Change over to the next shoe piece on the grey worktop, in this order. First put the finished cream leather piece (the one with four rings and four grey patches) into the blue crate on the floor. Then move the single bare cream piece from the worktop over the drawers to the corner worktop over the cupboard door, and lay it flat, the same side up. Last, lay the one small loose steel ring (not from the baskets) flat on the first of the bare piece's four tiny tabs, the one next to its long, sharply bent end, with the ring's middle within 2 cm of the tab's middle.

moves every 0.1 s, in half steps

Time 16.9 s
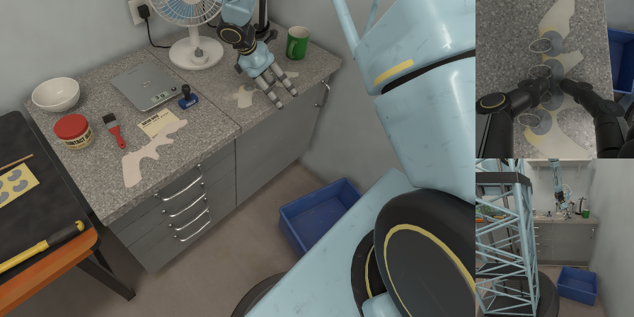C553 R526664458538588528554503416011t500481676i530625657m500515678r470625657e521505381

Rt500506500m500495500
Rt500506500m500495500
Rt500503500m500499500
Rt500502499i500499501m500497499r500499501
Ri500498502r500498502
Ri500497503r500497502
Rr500497502
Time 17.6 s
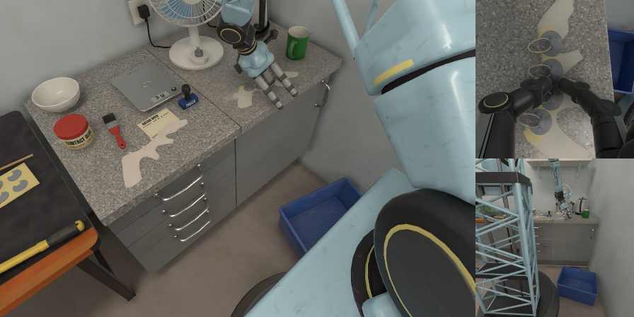C553 R526664458538588528554503416006t500484677i530623659m500513679r470622660e521505381

hold
Ri500499501r500497503
hold
Rt500503498i500499501m500496498
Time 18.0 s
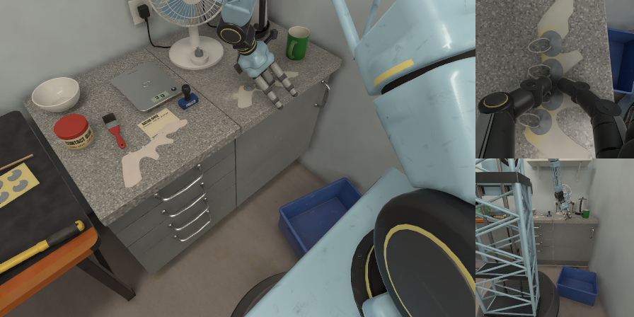C553 R526664458538588528554503416006t500484676i530621660m500513678r470619662e521505381

R501502498t500504498i500497502m500494497
R501498498t500505498i500495504r500498502
R501484498i500495504r500497502
R500468500t500504498i500493505m500495498r500497502
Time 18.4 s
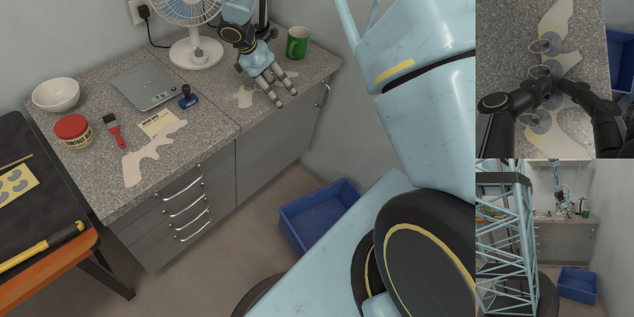C553 R526663458538588527554503416006t500483676i530617663m500513678r470616664e522504381

R500450500i500496503
R500440500m500495498r500497502
R500432500t500504499i500498501r500497502
R501432498i500499501r500497502
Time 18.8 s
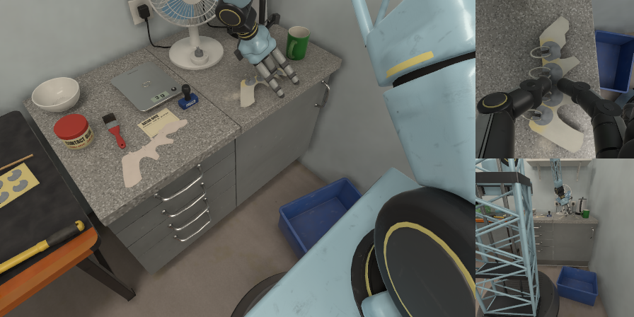C553 R526652458538588528554503416006t500484676i530613667m500513678r470613666e525496377

R503436497
R504440498i500499500r500498501
R505444497i500502498
R507444495i500502499
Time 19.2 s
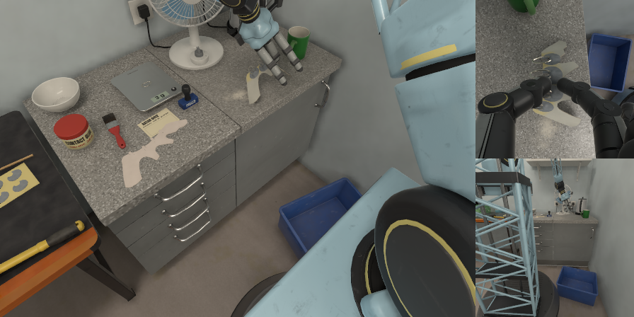C553 R527638457538588528555503416006t500484676i530612667m500513678r470610668e528488372

R516440488502498494500i500499501
R531438477505498491500
R555446455508496485500i500500499
R581460438509494484500i500501499
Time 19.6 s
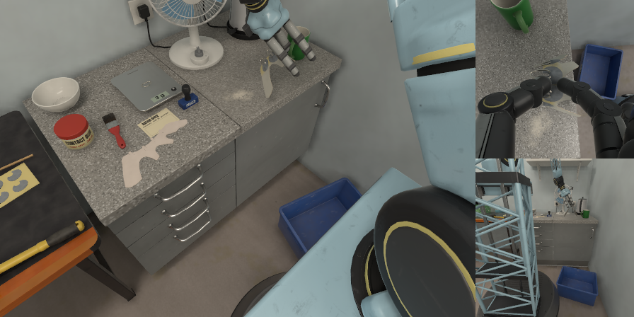C553 R535627451543584532557502418006t500484676i530611667m500513678r470610668e528478364

R603484422509492481500i500499500
R612502415510492480500e476470463
R612514415507492483500
R608518419504492490500
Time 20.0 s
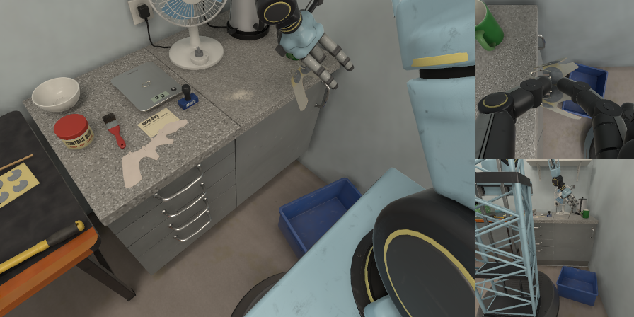C553 R557627436550577540562501422006t500484676i530610668m500513678r470610668e525471356

R597526428501492496500e498498496
R588538436498492499500e518508513
R577548443497492500500e543514527
R573560447497490500500e572524542
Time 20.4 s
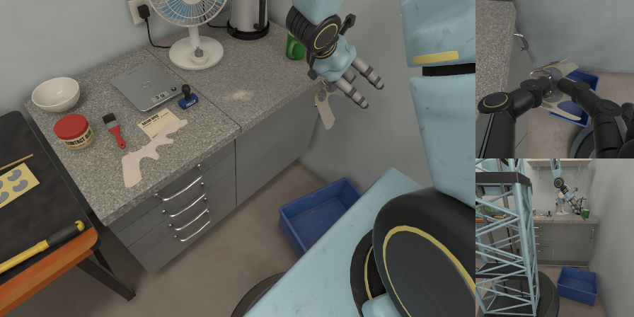C553 R574634423547577543567500426006t500484676i530610668m500513678r470610668e529471358

R569574449496488502500
R563590452497488503500
R562604456497488503500
R557620459496488505500
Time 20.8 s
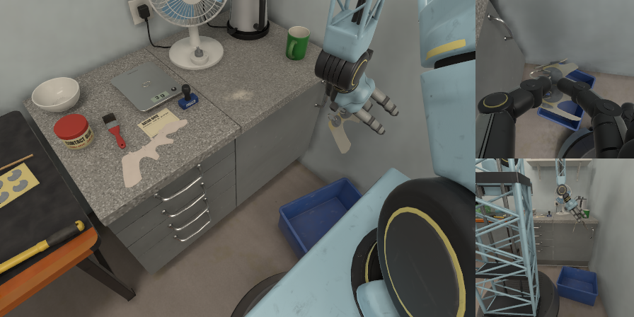C553 R585650415543578545572500431006t500484676i530610668m500513678r470610668e546482370

R547630467496488505500
R539632471496490505500t500504498i500499501m500494498r500498501
R535634475495494506500i500497502r500497502e585626561
R531636480493496508500r500497502
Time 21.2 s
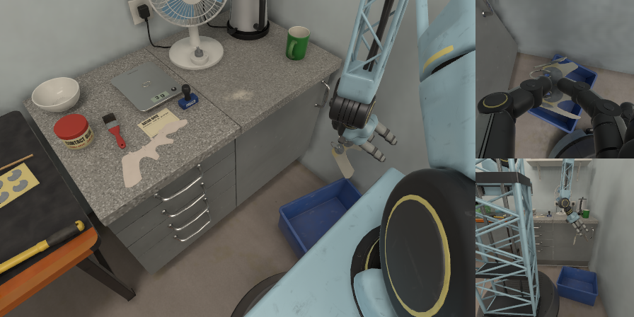C553 R594677409538581545576500436006t500484676i530609669m500513678r470609669e563505384

R530640481493498508500i500497502r500497502
R528642480492496506500
R528644480492498506500
R528642480493498508500e562632517
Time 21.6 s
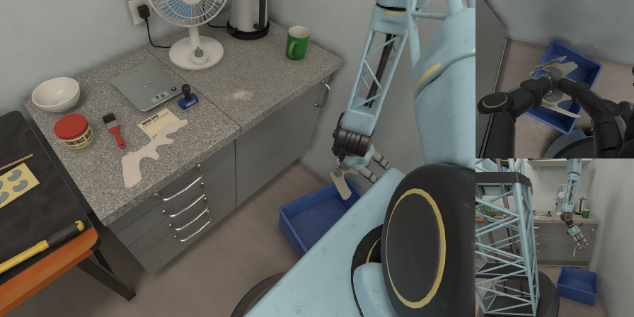C553 R600709405533585540577500437006t500484676i530606670m500513678r470606670e575532392

R523636483493498508500e574630504
R519624487495498506500e582618492
R511606494495498506500e570598487
R507586495e554580487
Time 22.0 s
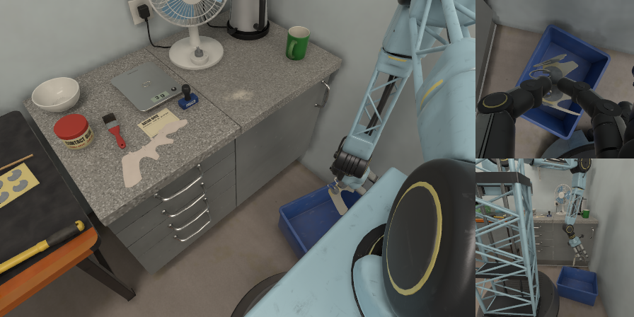C553 R603731402530588537578500437006t500484676i530606670m500513678r470606670e588555392

R503562497497500503500
R503544497496500502500e522542496
R502520501
R502508501
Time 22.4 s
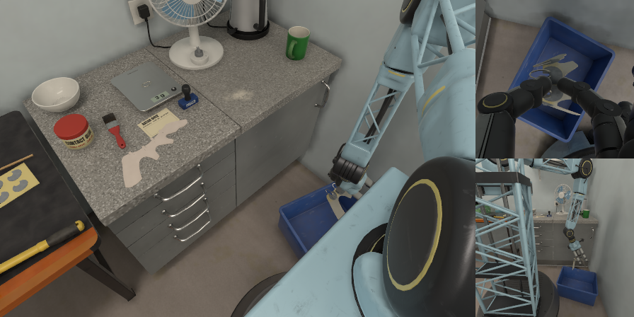C553 R604741402529589535578500438006t500484676i530606670m500513678r470606670e593564391

Ri500501500m500495498r500501500
Rt500503499i500502499r500502499
Ri500502498r500502498
R500502500i500502498r500502498
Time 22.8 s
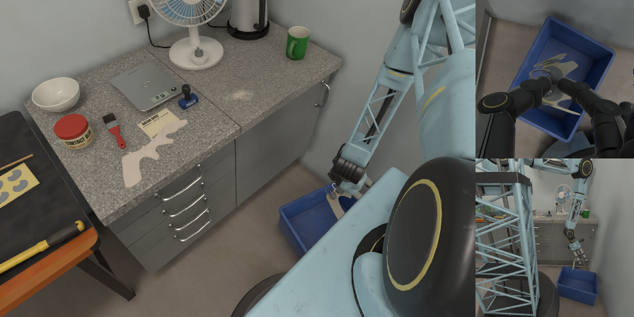C553 R604741402528589535578500438006t500484676i530608670m500513678r470608670e593564391

R500508500e504510498
R500516500e504518498
R500524500e500526500
R500532500e499534502
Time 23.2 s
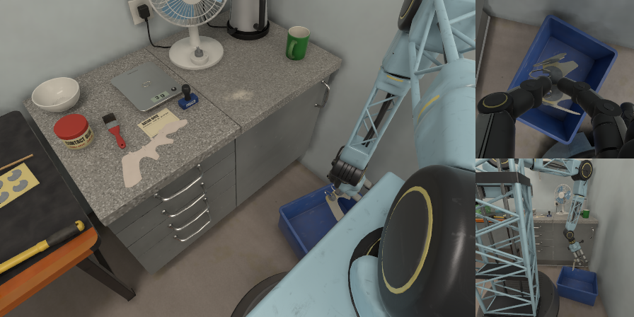C553 R604745402528589535578500438006t500484676i530609668m500513678r470609668e594567390

R498542499e500544500
R500550500e500552500
R500558500e500558500
R500562500e497562500
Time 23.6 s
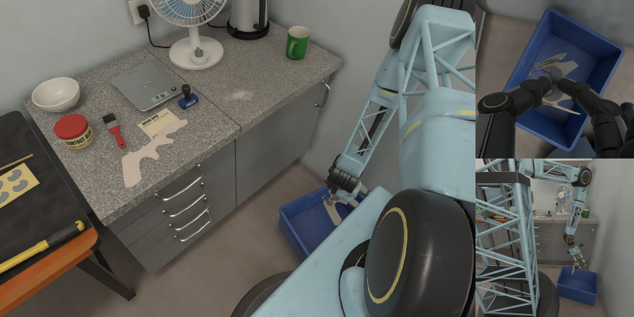C553 R604755402528589535578500438006t500484676i530609668m500513678r470609668e593577390

R500554500e500556500
R500546500e500548500
R500546500e500548500
R498548499e500550500
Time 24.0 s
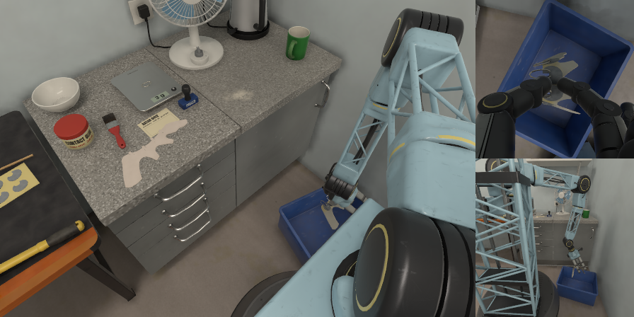C553 R604764402528589535578500438006t500484676i530609668m500513678r470609668e593588390

R500548500e500550500
R500548500e500548500
R500546500e500546500
R500542500e500544500
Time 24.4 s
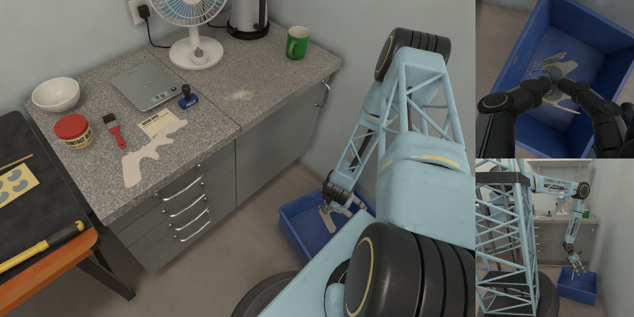C553 R604775402528589535578500438006t500484676i530609668m500513678r470609668e593598390

R500544500e500544500
R500544500e500544500
R498544499e500544500
R500544500e500544500
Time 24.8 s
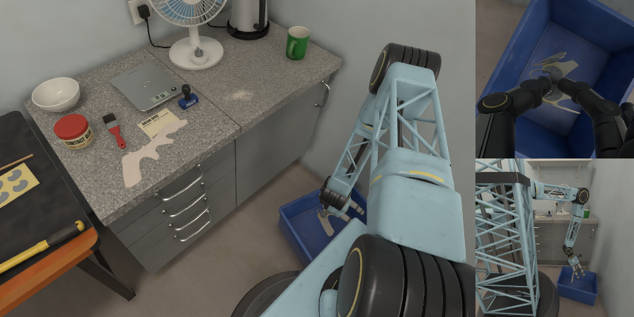C553 R604784402528589535578500438006t500484676i530609668m500513678r470609668e593607390

R500542500e500544500
R500544500e500544500
R500540500e500542500
R500542500e500542500
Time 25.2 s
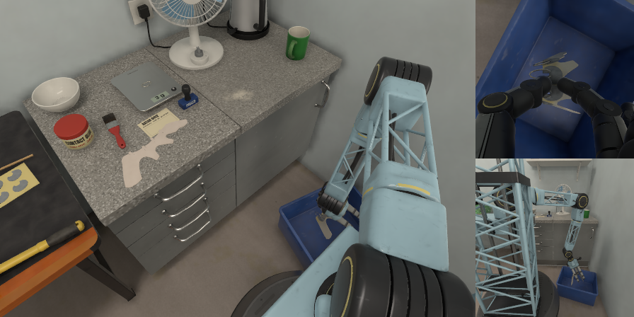C553 R604793402528589535578500438006t500484676i530609668m500513678r470609668e593615390

R500542500e500542500
R500542500e500542500
R500538500e500540500
R500540500e500542500
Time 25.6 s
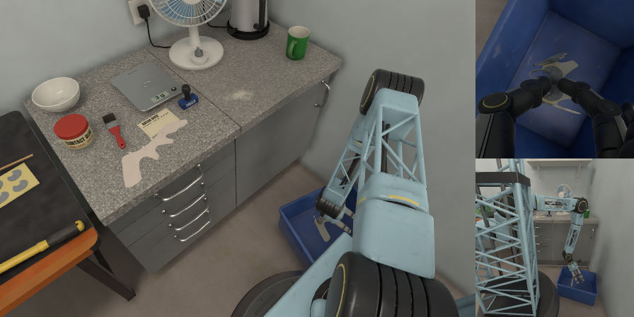C553 R604801402528589535578500438006t500484676i530609668m500513678r470609668e593624390

R500544500e500544500
R500544500e500546500
R500540500e500542500
R500536500e502536501
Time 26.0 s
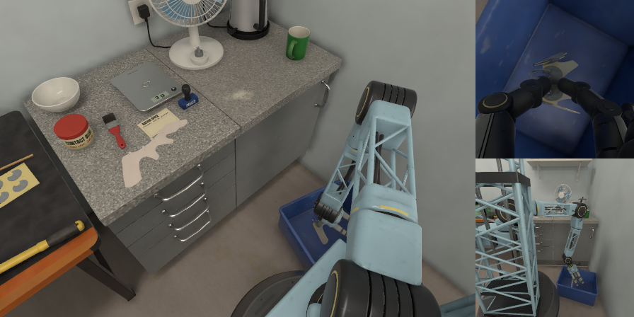C553 R604809402528589535578500438006t500484676i530609668m500513678r470609668e593632391

R500528500e500530500
R500518500e500520500
R500508500e500510500
Re500506500
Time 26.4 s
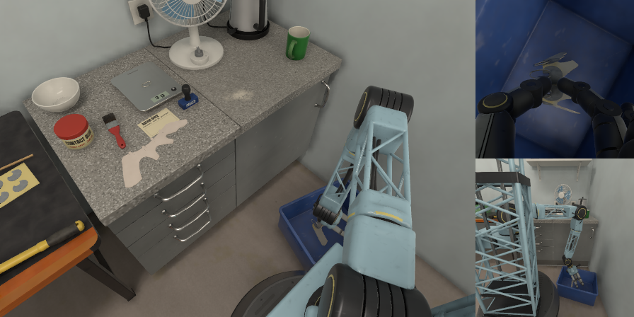C553 R604813402528589535578500438006t500484676i530609668m500513678r470609668e593636391

hold
hold
hold
hold
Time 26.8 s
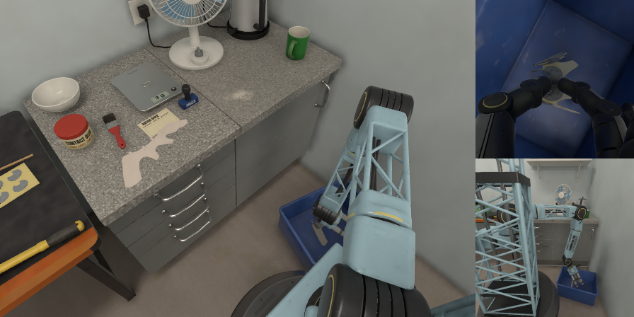C553 R604813402528589535578500438006t500484676i530609668m500513678r470609668e593636391

R510518522
R521536545502500501500
R534548559
R534544549
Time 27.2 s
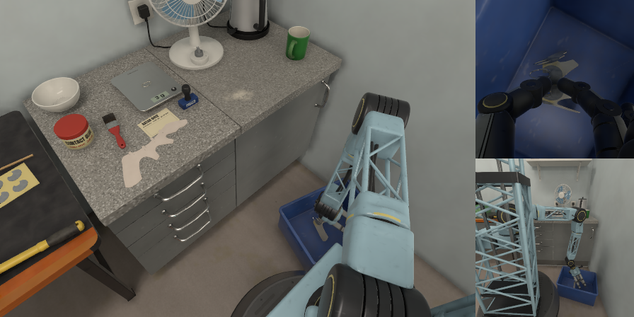C553 R609820411528589536578501438006t500484676i530609668m500513678r470609668e594641390

R515542519
R492540488
R480544474t500504499m500494498
R483550480m500495498
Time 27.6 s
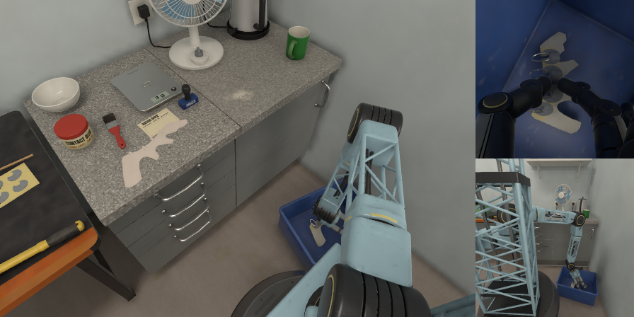C553 R607828409528589536578501438006t500484676i530609668m500513678r470609668e593650390

R491560489e495560490
R498564496i500501500r500501500e498564487
R500560500e499560486
R500550500
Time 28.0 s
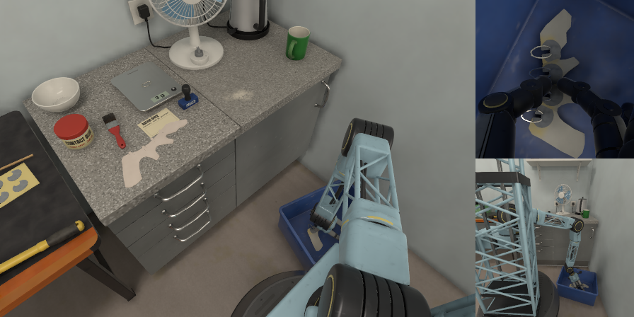C553 R607841408528589536578500438006t500484676i530611668m500513678r470611668e592662387

R500528500
hold
R500500500
hold
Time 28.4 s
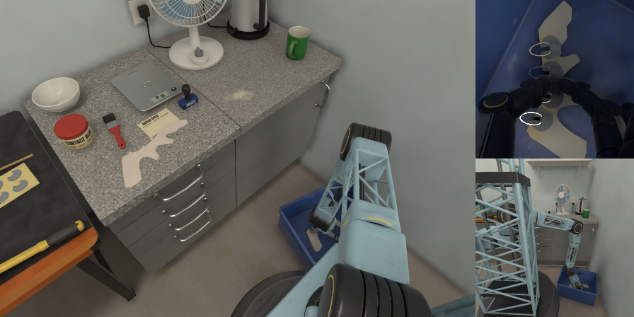C553 R607843408528589536578501438006t500484676i530610668m500513678r470610668e591666386

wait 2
Rt500502499i500501499m500496499r500501499
Rt500498499i500507495m500501499r500507495
Rt500494500i500512491m500507500r500512491
Rt500493500i500513490m500508500r500513490
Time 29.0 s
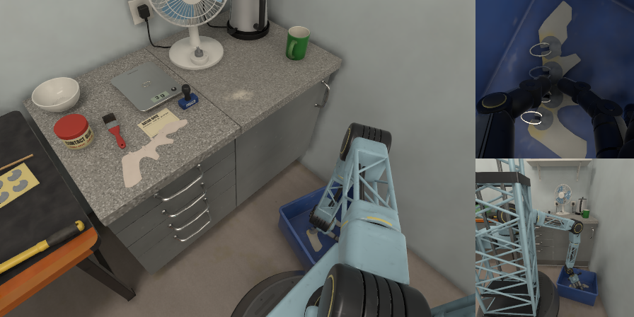C553 R607843408528589536578501438009t500482676i530617664m500514678r470617664e591666386

hold
hold
hold
Rm500501500
R500490500
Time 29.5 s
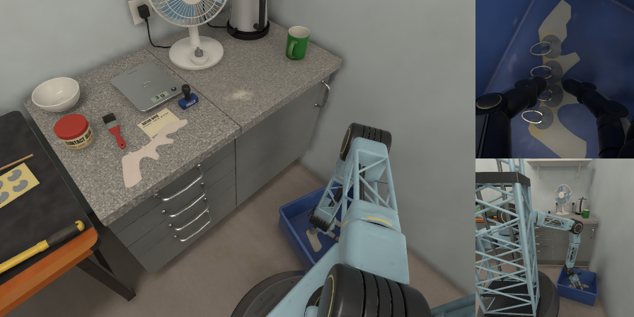C553 R607843408528589536578501438021t500477676i530625657m500521678r470625657e591666386

R500472500
R500446500
R500424500
R500406500e508410515
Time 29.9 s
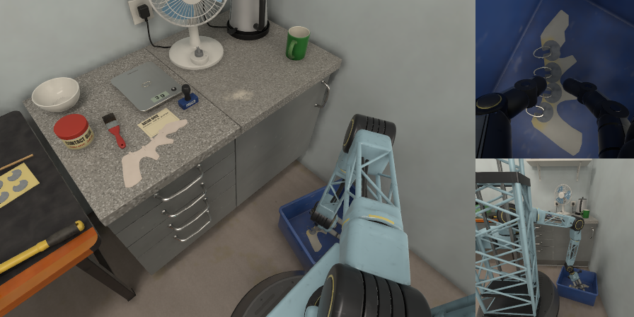C553 R607834408528589536578501438021t500477676i530625657m500521678r470625657e592657389

R502400501e511398512
R500408500e509408508
R500428500e503428505
R500454500e500452503
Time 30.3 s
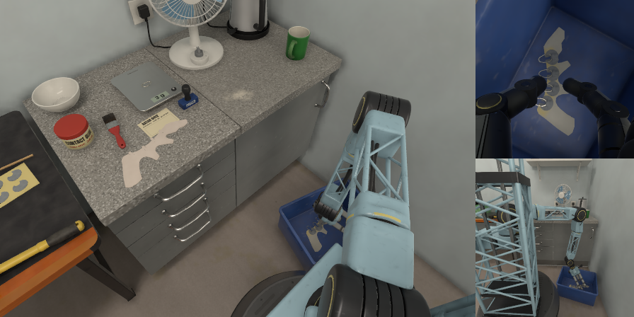C553 R607817408528589536578501438021t500477676i530625657m500521678r470625657e594639390

R500480500e499476502
Re500494500
R500500500
hold
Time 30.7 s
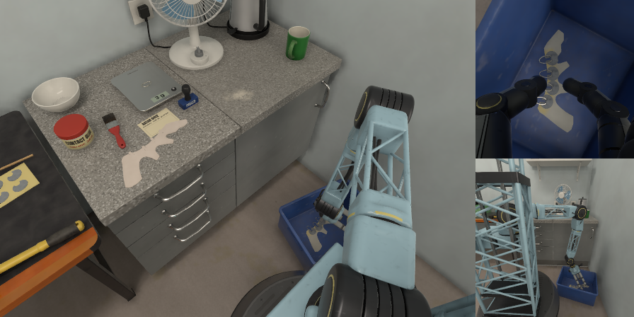C553 R607813408528589536578501438021t500477676i530625657m500521678r470625657e594636390

hold
R498496499
R500486500e500486500
R500474500e500474500
R500462500e500462500
